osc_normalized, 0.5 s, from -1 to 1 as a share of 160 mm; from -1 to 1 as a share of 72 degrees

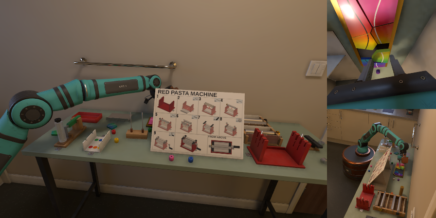R 417 -973 898, -7 -44 -89, 99 -17 0, 45. Base. Camera -455 -662 1343, 87 -28 -41, -29 -96 3

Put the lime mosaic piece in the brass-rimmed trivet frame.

[-0.002, -0.008, -0.045, 0.000, 0.000, 0.000, 0.24, 0.000, 0.000, 0.000]
